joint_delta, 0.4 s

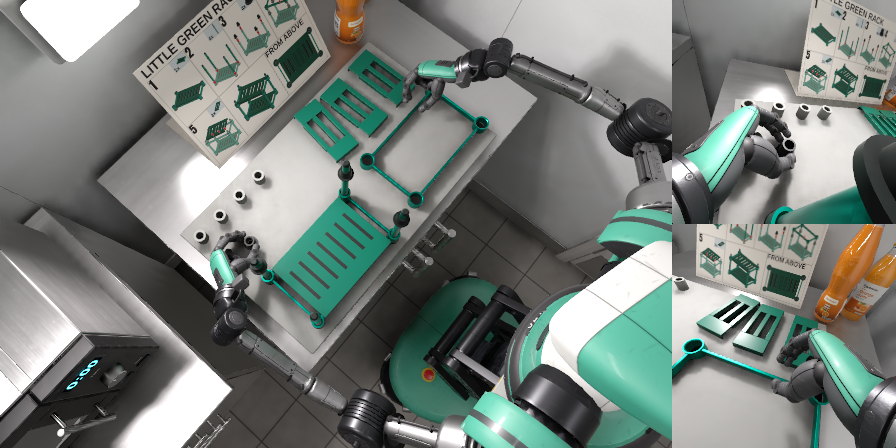R joints 61 62 -47 90 81 -55 28, 608 -287 65, 1 44 -90, 100 -1 0, 28, tips 15 26 124, 24 68 125, 6 68 125, -10 41 66, -21 39 59. L joints 48 25 -7 65 69 -62 13, 686 230 34, 7 -78 -62, -100 -9 0, 26, tips 15 -28 124, 24 -68 125, 6 -69 125, -10 -40 65, -21 -39 59. Torso joints 227. Base. Camera 382 273 1069, 17 -20 -97, -76 -65 0

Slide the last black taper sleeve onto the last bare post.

Rt500500500i500500499m500499500r500500500l500500500 L500498499499499502500495t500500501i500507501m500502500r500500501l500500501 B500500500
